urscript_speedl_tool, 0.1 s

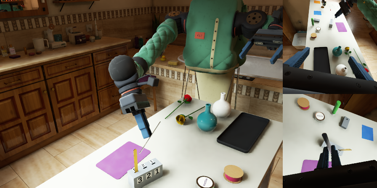R 0 374 563, 32 82 -49, -33 -39 -86, 9. L 414 224 809, -65 61 -44, -53 4 85, 110. Camera 511, -2 40 92, 100 4 0

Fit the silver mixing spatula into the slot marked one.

speedl(in_tool([0.024, 0.016, 0.009, -0.10, 0.29, 0.62]), a=5) # right
rq_move(245) # right
speedl(in_tool([0.000, 0.000, 0.000, 0.00, 0.00, 0.00]), a=5) # left
rq_move(0) # left
